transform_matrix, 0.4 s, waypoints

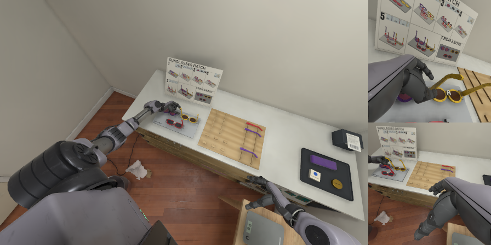R 365 -174 1144, -43 37 -82, 90 28 -34, 96, tips 15 -12 123, 26 105 124, 5 106 125, -16 106 122, -40 102 103. L 512 416 896, 34 -75 -56, -81 -54 22, 14, tips 15 -26 124, 22 -67 125, 5 -43 74, -11 -40 65, -27 -38 59. Base. Head 46 65. Camera 202 43 1727, 29 30 -91, 71 -70 0
right matrix: -0.105 0.898 -0.428 0.365 0.884 0.282 0.374 -0.174 0.456 -0.339 -0.823 1.144; gripper: 0.096; thumb: 0.015 -0.012 0.123; index: 0.026 0.105 0.124; middle: 0.005 0.106 0.125; ring: -0.016 0.106 0.122; little: -0.040 0.102 0.103
left matrix: 0.467 -0.815 0.343 0.512 -0.385 -0.537 -0.751 0.416 0.796 0.218 -0.565 0.896; gripper: 0.014; thumb: 0.015 -0.026 0.124; index: 0.022 -0.067 0.125; middle: 0.005 -0.043 0.074; ring: -0.011 -0.040 0.065; little: -0.027 -0.038 0.059
base: 0.000 0.000 0.000
head: 0.794 1.137

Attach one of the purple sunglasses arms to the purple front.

right matrix: -0.105 0.898 -0.428 0.365 0.884 0.282 0.374 -0.173 0.456 -0.339 -0.823 1.144
left matrix: 0.625 -0.748 0.222 0.505 -0.493 -0.599 -0.631 0.444 0.606 0.285 -0.743 0.931; thumb: 0.015 -0.025 0.124; index: 0.022 -0.065 0.125; little: -0.027 -0.037 0.060
base: 0.000 0.000 0.001
